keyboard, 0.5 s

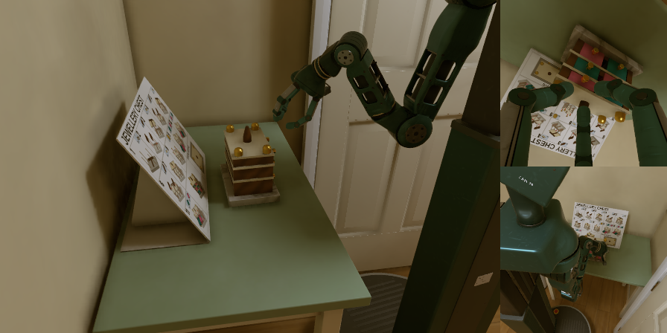R 85 358 896, -57 82 -10, 19 2 -98, 30, tips 0 -23 152, 21 12 152, -21 12 152. Base. Camera 1331, 0 49 87, 100 1 0

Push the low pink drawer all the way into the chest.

esc
